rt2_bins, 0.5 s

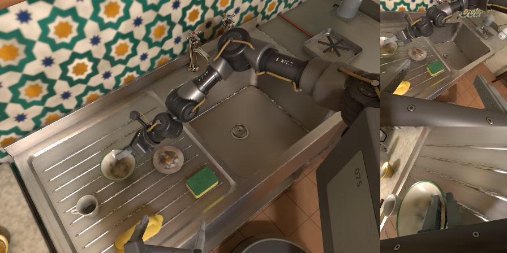R 701 -249 957, 76 26 -59, -3 -90 -44, 11. L 462 32 1229, -8 -88 -46, -99 0 16, 110. Camera 403 200 1851, 8 -55 -83, -99 -14 0

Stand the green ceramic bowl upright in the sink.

0 123 127 152 128 128 128 255 128 128 128 128 128 128 0
